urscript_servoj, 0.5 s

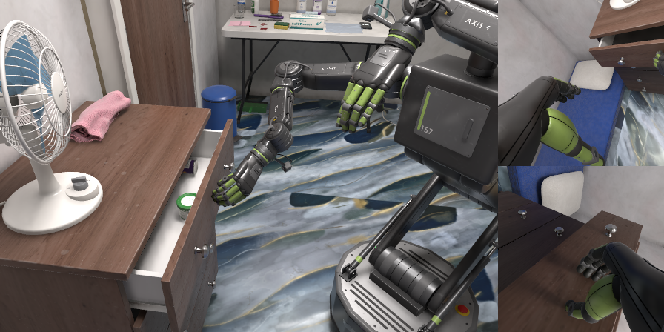R joints 76 61 -92 106 22 -49 -5, 591 -327 783, 62 -61 -49, 59 78 -23, 47, tips 15 16 125, 21 78 125, 4 78 125, -12 79 122, -28 80 109. L joints 129 12 -84 92 92 -96 80, 425 -34 1093, 0 0 -100, -100 0 0, 96, tips 15 12 123, 21 -106 124, 4 -106 125, -13 -107 122, -28 -104 102. Torso joints 263. Camera 1019 382 1445, -49 -66 -57, -80 60 0
servoj([1.3256, 1.0587, -1.6068, 1.8569, 0.3779, -0.8531, -0.0938]) # right
rq_move(130) # right
set_thumb([0.015, 0.016, 0.125]) # right
set_index([0.021, 0.078, 0.125]) # right
set_middle([0.004, 0.078, 0.125]) # right
set_ring([-0.012, 0.079, 0.122]) # right
set_little([-0.028, 0.080, 0.109]) # right
servoj([2.2470, 0.2074, -1.4653, 1.5997, 1.6047, -1.6826, 1.3971]) # left
rq_move(0) # left
set_thumb([0.015, 0.012, 0.123]) # left
set_index([0.021, -0.106, 0.124]) # left
set_middle([0.004, -0.106, 0.125]) # left
set_ring([-0.013, -0.107, 0.122]) # left
set_little([-0.028, -0.104, 0.102]) # left
set_torso([0.263])

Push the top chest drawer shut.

servoj([1.3314, 1.0227, -1.6030, 1.6025, 0.3982, -0.6766, -0.1944]) # right
rq_move(128) # right
set_thumb([0.015, 0.016, 0.124]) # right
set_ring([-0.015, 0.079, 0.123]) # right
servoj([2.2467, 0.2064, -1.4655, 1.5986, 1.6045, -1.6823, 1.3967]) # left
